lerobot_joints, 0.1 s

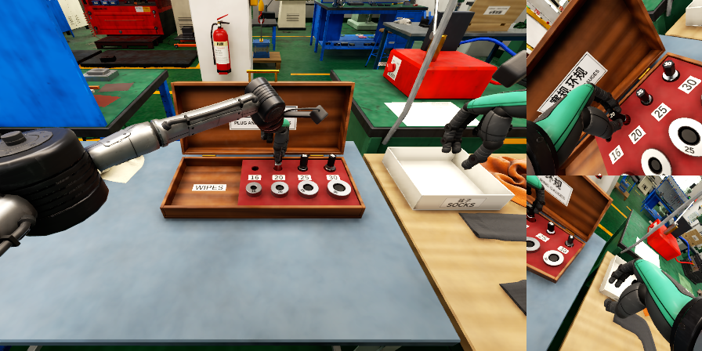R joints 99 85 -76 117 76 -73 35, 491 -355 205, 0 0 -100, 100 -5 0, 32, tips 15 23 124, 24 70 125, 6 70 125, -10 40 66, -21 40 59. L joints 92 10 -85 63 57 -63 45, 660 -41 81, 0 0 -100, -97 24 0, 11, tips 15 -33 124, 23 -58 125, 6 -59 125, -10 -43 56, -22 -42 51. Torso joints 231. Base. Head 0 33. Camera 150 0 450, 75 0 -66, 0 -100 0
{"right_j1.pos": 99.4, "right_j2.pos": 85.5, "right_j3.pos": -75.5, "right_j4.pos": 116.8, "right_j5.pos": 76.4, "right_j6.pos": -73.4, "right_j7.pos": 35.5, "right_grip.pos": 33, "right_thumb_x.pos": 14.7, "right_thumb_y.pos": 23.2, "right_thumb_z.pos": 123.9, "right_index_x.pos": 24.2, "right_index_y.pos": 70.0, "right_index_z.pos": 125.0, "right_middle_x.pos": 5.8, "right_middle_y.pos": 70.0, "right_middle_z.pos": 124.8, "right_ring_x.pos": -9.8, "right_ring_y.pos": 39.9, "right_ring_z.pos": 66.2, "right_little_x.pos": -21.1, "right_little_y.pos": 39.5, "right_little_z.pos": 59.3, "left_j1.pos": 91.5, "left_j2.pos": 9.9, "left_j3.pos": -85.2, "left_j4.pos": 63.3, "left_j5.pos": 57.1, "left_j6.pos": -62.7, "left_j7.pos": 45.3, "left_grip.pos": 11, "left_thumb_x.pos": 15.2, "left_thumb_y.pos": -32.9, "left_thumb_z.pos": 123.9, "left_index_x.pos": 23.4, "left_index_y.pos": -58.0, "left_index_z.pos": 125.2, "left_middle_x.pos": 6.0, "left_middle_y.pos": -59.4, "left_middle_z.pos": 124.9, "left_ring_x.pos": -10.1, "left_ring_y.pos": -42.6, "left_ring_z.pos": 55.8, "left_little_x.pos": -21.9, "left_little_y.pos": -42.0, "left_little_z.pos": 51.0, "t1.pos": 230.8, "forward.pos": 0.0, "left.pos": 0.0, "turn_left.pos": 0.0, "pan.pos": 0.1, "tilt.pos": 33.0}

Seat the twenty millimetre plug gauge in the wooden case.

{"right_j1.pos": 99.4, "right_j2.pos": 85.5, "right_j3.pos": -75.5, "right_j4.pos": 116.8, "right_j5.pos": 76.4, "right_j6.pos": -73.4, "right_j7.pos": 35.5, "right_grip.pos": 33, "right_thumb_x.pos": 14.8, "right_thumb_y.pos": 23.0, "right_thumb_z.pos": 123.9, "right_index_x.pos": 24.1, "right_index_y.pos": 70.1, "right_index_z.pos": 125.0, "right_middle_x.pos": 5.8, "right_middle_y.pos": 69.9, "right_middle_z.pos": 124.8, "right_ring_x.pos": -9.9, "right_ring_y.pos": 39.8, "right_ring_z.pos": 66.2, "right_little_x.pos": -20.8, "right_little_y.pos": 39.5, "right_little_z.pos": 59.3, "left_j1.pos": 91.1, "left_j2.pos": 9.8, "left_j3.pos": -85.4, "left_j4.pos": 63.0, "left_j5.pos": 56.7, "left_j6.pos": -62.1, "left_j7.pos": 45.4, "left_grip.pos": 0, "left_thumb_x.pos": 15.2, "left_thumb_y.pos": -52.9, "left_thumb_z.pos": 116.9, "left_index_x.pos": 21.7, "left_index_y.pos": -49.0, "left_index_z.pos": 122.1, "left_middle_x.pos": 5.6, "left_middle_y.pos": -50.0, "left_middle_z.pos": 120.6, "left_ring_x.pos": -10.2, "left_ring_y.pos": -43.1, "left_ring_z.pos": 55.7, "left_little_x.pos": -21.3, "left_little_y.pos": -41.3, "left_little_z.pos": 51.2, "t1.pos": 230.8, "forward.pos": -0.2, "left.pos": 0.0, "turn_left.pos": 0.0, "pan.pos": 0.1, "tilt.pos": 33.0}
